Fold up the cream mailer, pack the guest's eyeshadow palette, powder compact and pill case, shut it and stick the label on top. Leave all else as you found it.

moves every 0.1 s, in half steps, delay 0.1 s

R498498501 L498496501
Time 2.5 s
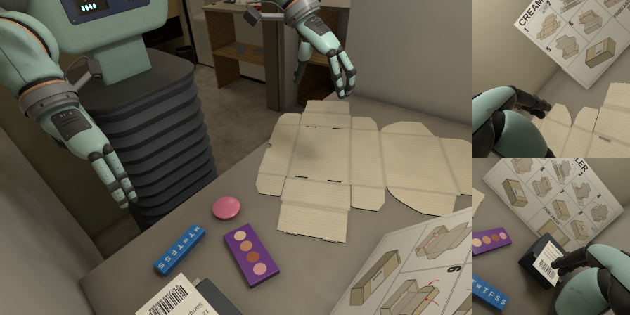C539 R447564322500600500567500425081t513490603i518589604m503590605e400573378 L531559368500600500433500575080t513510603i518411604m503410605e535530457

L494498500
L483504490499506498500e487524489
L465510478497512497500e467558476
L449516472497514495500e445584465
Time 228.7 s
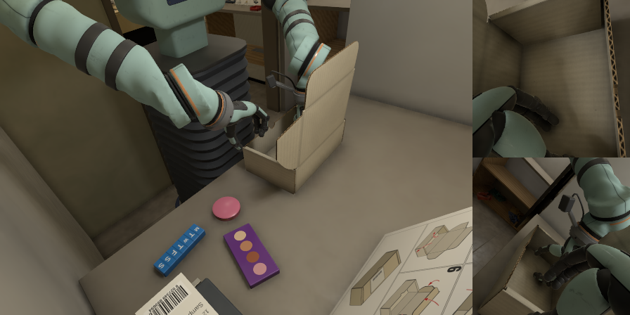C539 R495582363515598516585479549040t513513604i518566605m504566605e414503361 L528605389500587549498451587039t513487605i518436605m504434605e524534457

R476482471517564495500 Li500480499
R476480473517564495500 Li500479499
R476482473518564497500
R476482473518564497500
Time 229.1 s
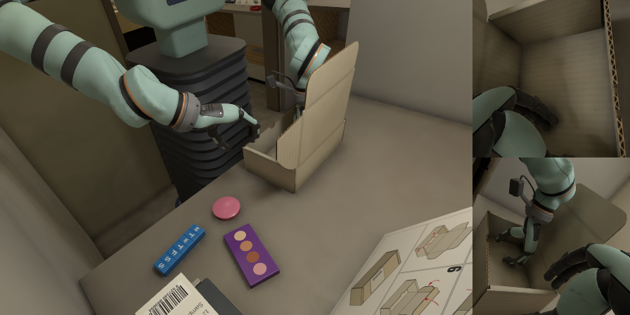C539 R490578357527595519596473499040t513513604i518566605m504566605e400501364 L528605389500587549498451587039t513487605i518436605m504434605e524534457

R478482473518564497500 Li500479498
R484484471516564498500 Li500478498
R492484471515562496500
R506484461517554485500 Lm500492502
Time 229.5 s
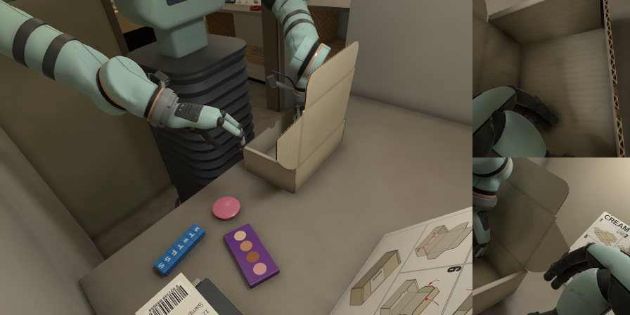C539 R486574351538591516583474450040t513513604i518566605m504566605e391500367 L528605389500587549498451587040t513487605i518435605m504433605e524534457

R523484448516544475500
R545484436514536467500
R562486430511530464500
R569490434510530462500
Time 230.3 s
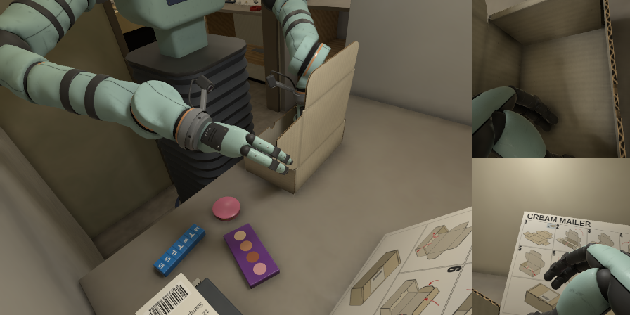C539 R509569330574566507541463417040t513513605i518566605m504566605e400530367 L528605389500587548498452587040t513487605i517435605m504434605e524534457

Lm499493501
hold
hold
hold
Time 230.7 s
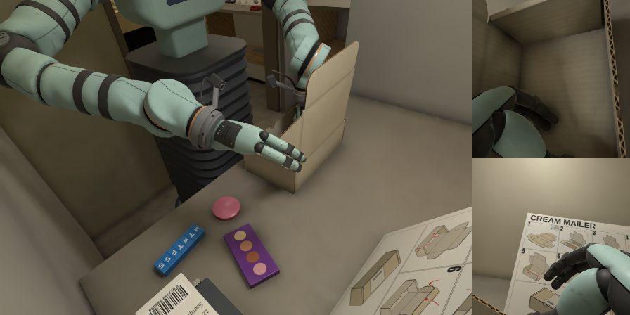C539 R511569331575566507541462417040t513513605i518566605m504566605e401531367 L528605389500587548498452587040t513487605i518435605m503433605e524534457

Lm500494501
R504500499
R506500498
R504500499 Li501477498m500495501
hold
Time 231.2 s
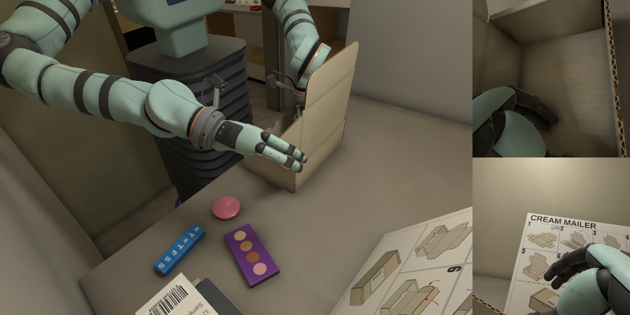C539 R511569331575566507541462417040t513513605i518566605m504566605e401531367 L528605389500588548498452587040t513487605i518435605m503433605e524534457

hold
R511500511
R519500524500498500500e510502497
R505498528e496498501 Li500477498m500496501
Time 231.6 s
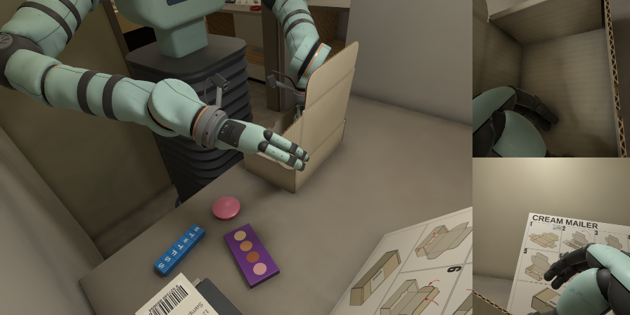C539 R513569333575566507542462417040t513513605i518566605m504566605e402532367 L528605389500588548498452587040t513487605i518435605m503433605e525534457

R487496528e479500506
R480500532e473504509
R482502534 Li500476497
R489502536t502499500 Lm500496501
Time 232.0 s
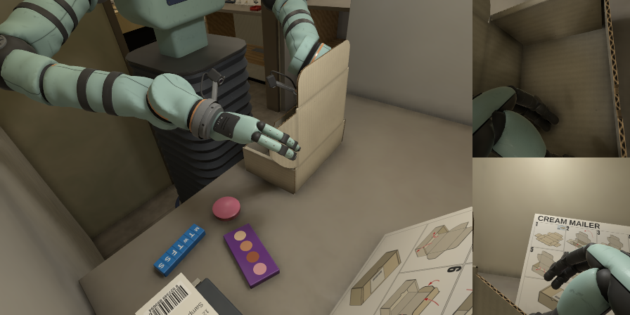C539 R509569340575566507542462418039t511514604i518566605m504566605e397532369 L528605389500587549498452587040t513487605i518435605m503433605e524534457

R493502537t503499500
R498502540
R504502538500496500500t503498500
R511500532500482500500t503498500 Lm500497501
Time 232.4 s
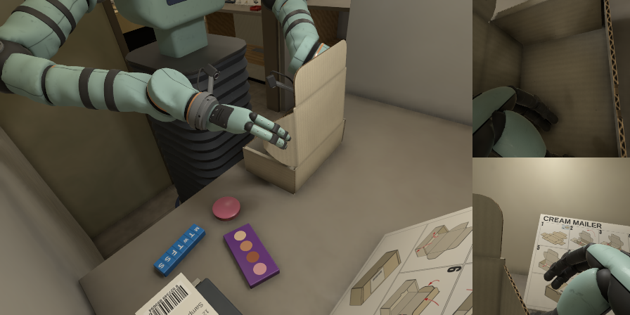C539 R508570348574566508543462418039t512514604i518566605m504566605e395534371 L528605389500587548498452587040t513487605i518434605m503434605e524534457

R517498526500472500500
R512498513500480500500
R503498505500492500500
Rt503497501
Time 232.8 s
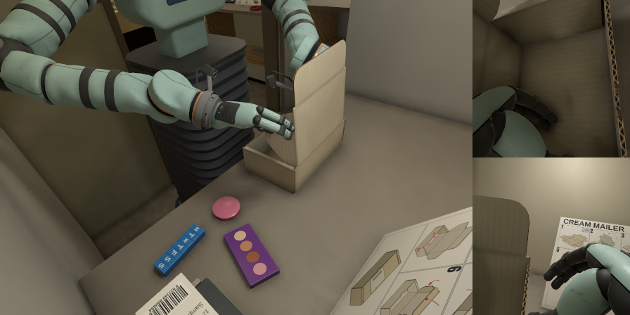C539 R510570352573566518554461425040t512514604i518566605m504566605e396532369 L528605389500587548498452587040t513487605i518434605m503434605e524534457

hold
R505498503502496499500 Li501476499m501497501
R515498510504478501500
R526498518507460502500
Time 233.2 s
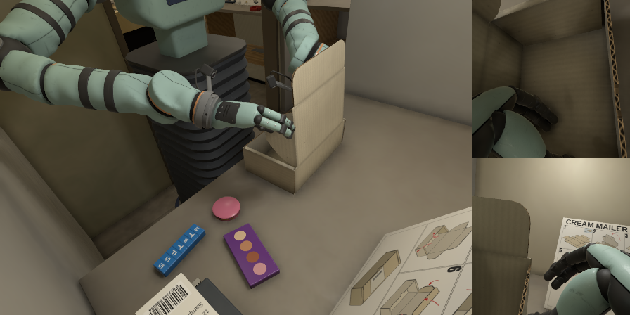C539 R511570353571566524560462429041t513512605i518566605m504566605e397531368 L528605389500588548498452588040t513487605i518435606m504433606e524534457

R531500516515454502500 Li501476497
R534500510526458505500t503499500 Lm500499500
R539500506535466507500e573474480
R542500503538474509500t502501499e575490488 Lm499500500
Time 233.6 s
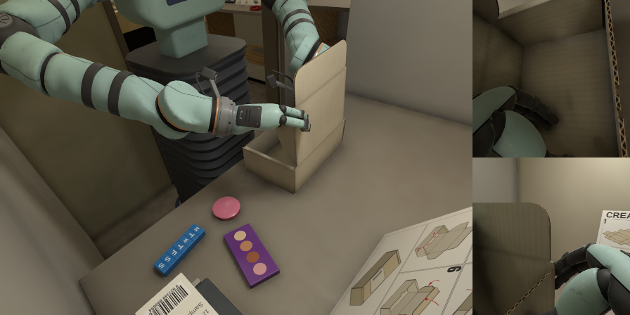C539 R518570356557560557580475446043t513511605i518566605m504566605e411523363 L528605388500588548498452588040t513487605i518435606m504433606e524534457

R528500503524486506500e548496495
Rt502502500 Lm499500500
Li501475497
Rt501502500
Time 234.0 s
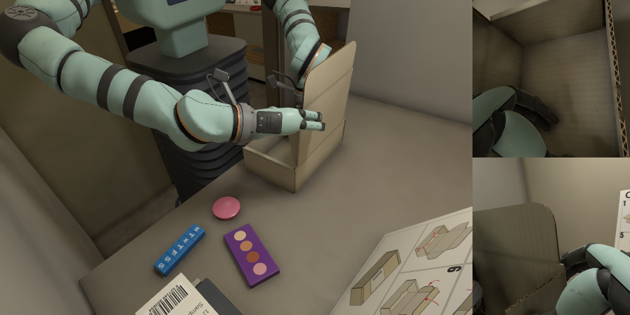C539 R521570357551555566584483449042t514511604i518566605m504566605e417523363 L528605388500588548498452588040t513487605i518435605m503434605e524534457

Rt501502500 Li501475497
R504500501t499500500i500496500m500496500
R507500502501502504500i500495500m500495500
R507502504502504506500
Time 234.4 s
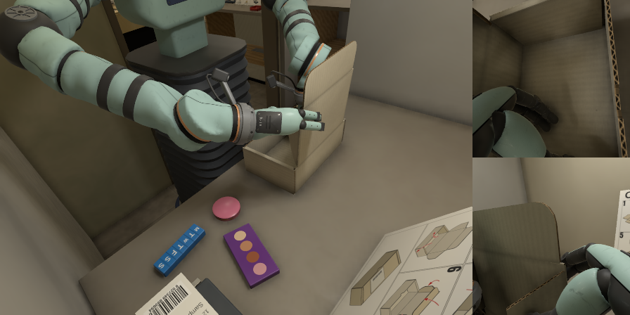C539 R522570357551555566584484448039t513512604i518563605m504563605e417522362 L528605389500588548498452588040t513487605i518434605m503434605e524534457

R508502506502506506500i500496500m500495500
R510502506502506506500i500496500m500495500
R510502506502504506500i500496500m500495500
R510502506503504505500i500496500m500495500 Lm501500500
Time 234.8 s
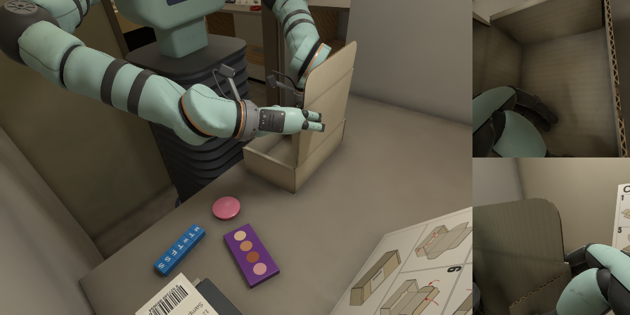C539 R523571358551556565583488445034t512511604i518558605m504557605e419521362 L528605389500588548498452588040t513487605i518434605m503434605e524534457

R508502506503504505500i500496500m500495500
R508502506501504504500i500496500m500495500
Ri500496500m500495500
Ri500496500m500495500
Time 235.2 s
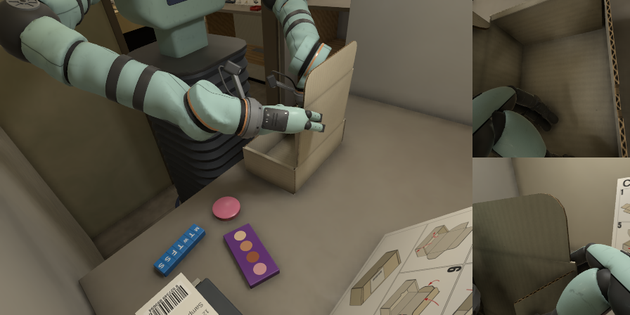C539 R524572359551557564581491443030t512511604i518554605m504552605e420520362 L528605389500588548498452588040t513487605i518434605m504434605e524534457

Ri500496500m499500500 Lm499501500
Rt501511499i499496499m500498499
Rt502523496i499491496m500495497 Li500475498
Rt503533491i499484493m501491495
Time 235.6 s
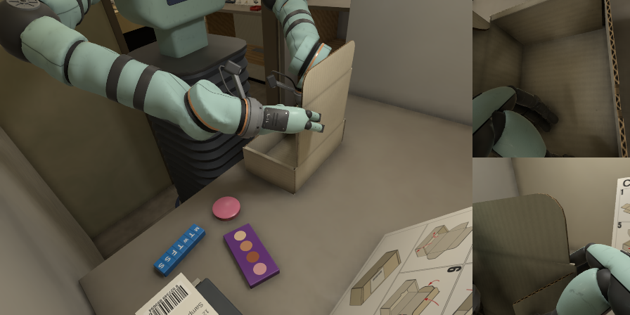C539 R524572359551557564581491443021t513516604i518551605m504550605e420520362 L528605389500588548498452588039t513487605i518434605m503435605e524534457

Rt502527492i499484493m500491496
Ri499483493m500489496 Li500475497
Rt500509497i499488495m500492498
Rt500507498i500489496m501493498
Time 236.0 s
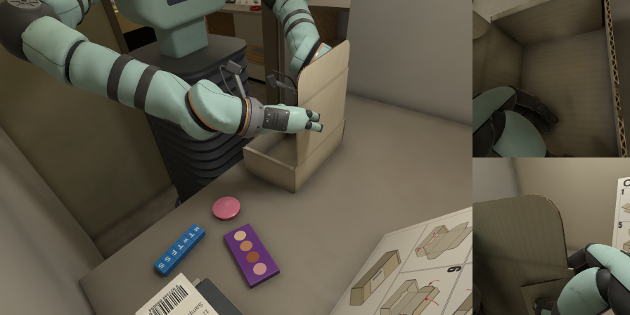C539 R525572359552557564581491442003t513528602i517544603m503543603e420520362 L528605389500588548498452588039t513487605i518434606m503435605e524534457

Rt500510497i500490496
Rt500515495i500489495m501494497
Rt500511497i499492497m500496498
Rt500514496i498490497m500493498
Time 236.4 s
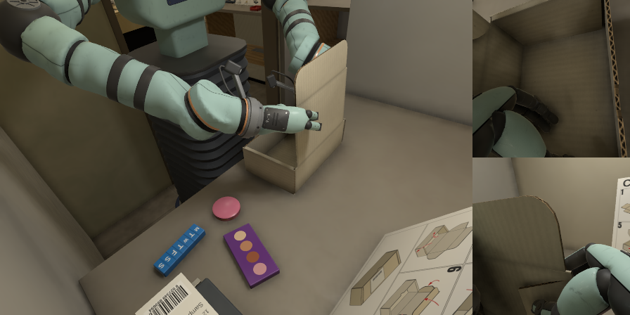C539 R524572359552557564581491442003t514526603i520543603m505542603e420520362 L528605388500588548498452588039t513487605i518435605m503435605e524534457

Rt500516495i496489496m499492498
Rt499512496i498491496m500493498 Li501475497
Ri499491496
Rt500511497i501492497m501495498
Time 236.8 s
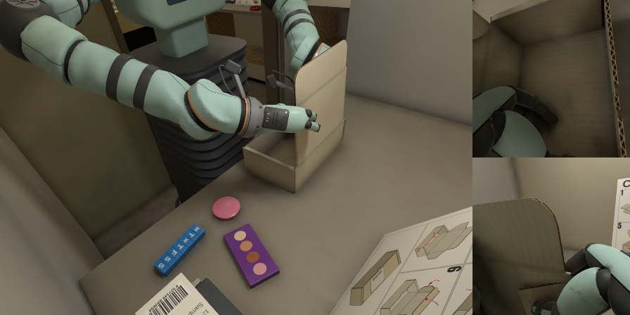C539 R524572359552557564581491442003t513526603i517542604m504541605e420520362 L528605389500588548498452588040t513487605i518434605m503435605e524534457

Ri500493497m500495497
Rt499510497
R500500500t499506498i500496498m500497498
R498498499499498498500t500501500i500499500m500499500
R495498497499496496500t500499500i500501500m500501500
R493496496498494494500t500499500i500502500m500502500
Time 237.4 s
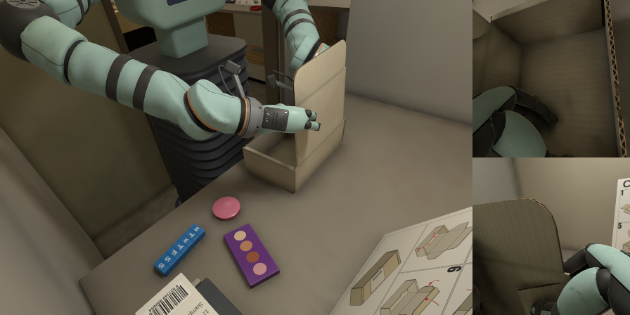C539 R524572359551556565582490443005t513524604i517543605m504542605e419520362 L528605389500588548498452588040t513487605i518434605m503435605e524534457

R493496496497494495500t500498500i500502500m500502500
R493496498497496495500i500502500m500502500
R493494498496498493500t500494500i500511500m501511500
R489494497492500494500t500488500i500518500m501517500
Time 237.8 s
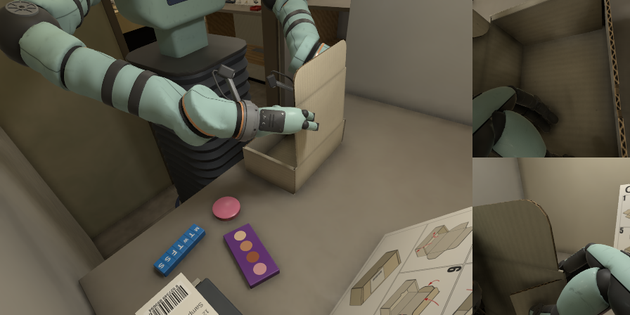C539 R522571358552556565583485447013t513521604i517547605m504545605e417522363 L528605389500588548498452588039t513487605i518434605m503435605e524534457

R482492494484506494500t500481499i500525498m500522498
R471492493473514493500t500479499i500520499m499518500
R464492491467524492500t500486499i500509500
R467492486474536495500t500498500
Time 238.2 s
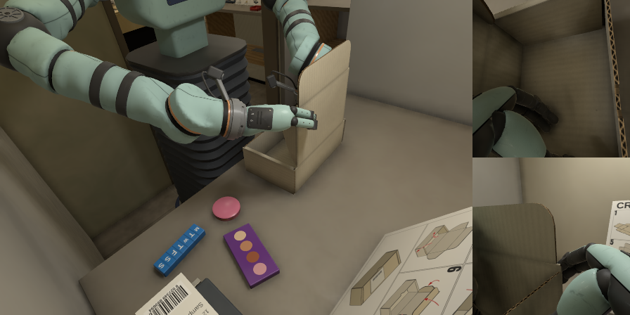C539 R517570356559562551578472444056t513501604i517572604m504568605e406524364 L528605388500588548498452588039t513487605i518435605m503435605e524534457

R468494482482540496500t500506501
R458496476487536499500t500508501
R446502477489524505500t500507500
R441510487489504520500
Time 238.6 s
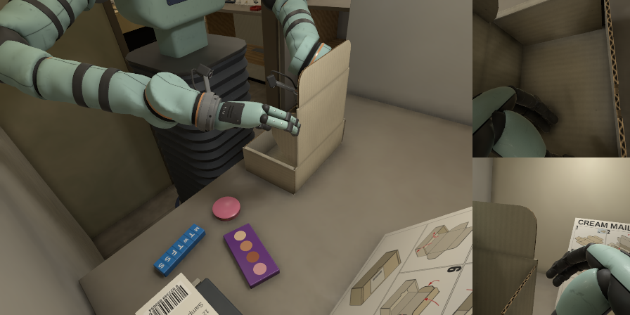C539 R508569350570567524560463429054t513505604i517571605m504570605e393528369 L528605389500588548498452588040t513487605i518434605m503435605e524534457

R438516494487492535500 L498500509
R436520494486490539500t500501500 L493478512499498498500e552504523
R434518495486490541500 L489456513489494499500e581498538
R434516499486488541500 L487440514475486498500i500501500
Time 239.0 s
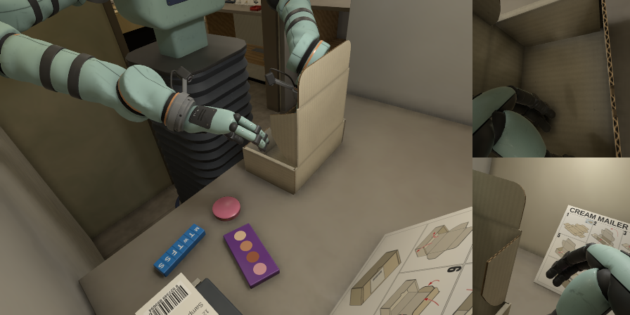C539 R494574348551584518571471436050t513508604i517571605m504571605e391507366 L527602389500588547496453588050t513487605i518413604m503435605e535534462

R430514500486488541500 L485432514462480498500i500519503
R430518502486490541500 L482436517458478497500i499522502e565508557
R440514502487492535500 L476442519460474496500i500516501e544514548
R467506499493496520500 L468454527469464494500i500508500e525514533
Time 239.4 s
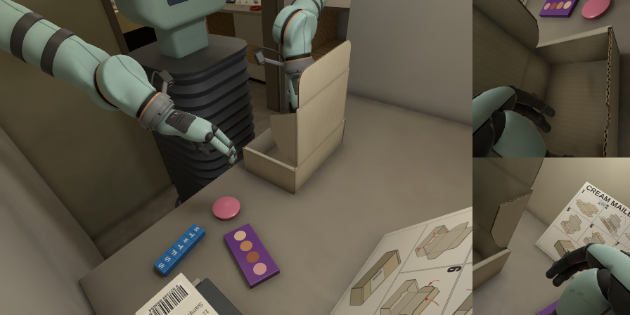C539 R478579347523597511582487444050t513508604i517571605m504571605e393492367 L524589391498598520482480596042t513487605i518430605m503435605e550535474

L465464538476460494500i500503500
L472470549480462493500
L491472558481468493500
L521472569482482494500
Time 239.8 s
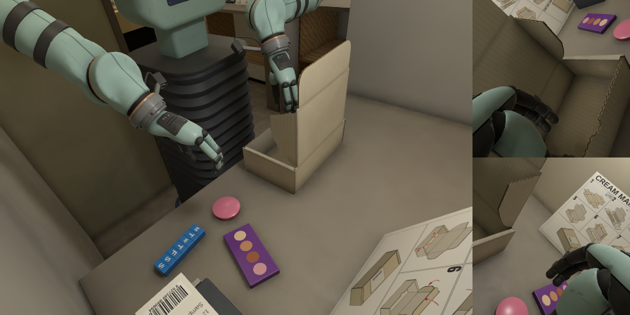C539 R475580347517598510583491445050t513508604i517571605m504571605e395490367 L517582398500600502455499589040t513487605i518434605m503435605e554538480

L543470575484494494500
L554470579485498492500
L560472577488500493500e551484588
L565472572490504494500e550472592
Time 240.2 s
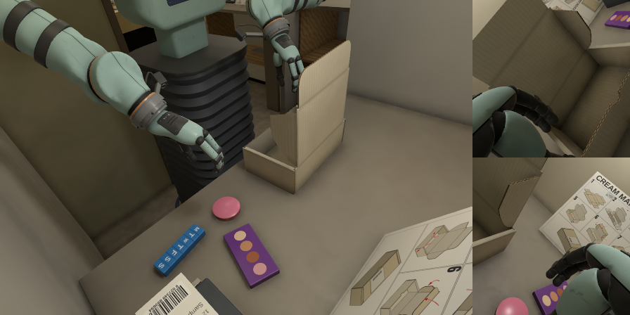C539 R476579347517598510583491445050t513508604i517571605m504571605e395490367 L527576414506599489451512587039t513487605i518434605m503435605e565538498

L568472567493508496500e545464600
L575472563495514497500e541452605
L567474550498514499500e528450588
L536484528500508500500
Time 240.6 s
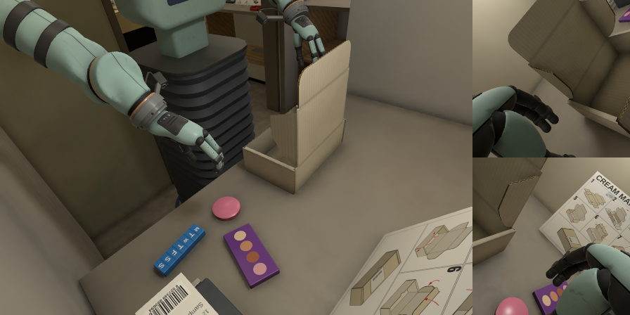C539 R475580347517598510583491445050t513508604i517571605m504571605e395490367 L543571427508598484459518589039t513487605i518434605m503435605e573528519

hold
R498500501
hold
hold
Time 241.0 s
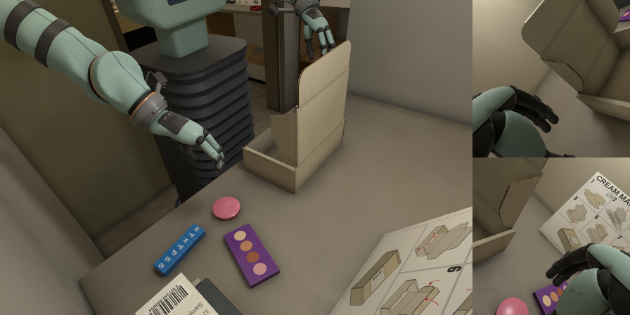C539 R476580347517598510583491445050t513508604i517571605m504571605e395490367 L546570429507598484461517590039t513487605i518434605m503435605e573527521

hold
hold
R497494505 L499498504
R497494505 L499500504
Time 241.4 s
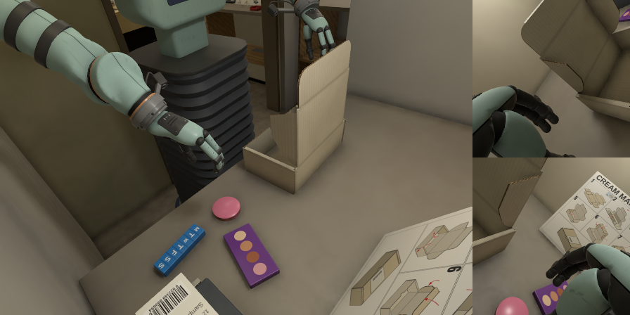C539 R475580347517598510583491445050t513508604i517571605m504571605e395490367 L546570429507598484461517590039t513487605i518434605m503435605e573527521

hold
hold
R514498482490476503500t500498500i501501500m500502500
R528498459483454505500t500493500i501507500m500508500
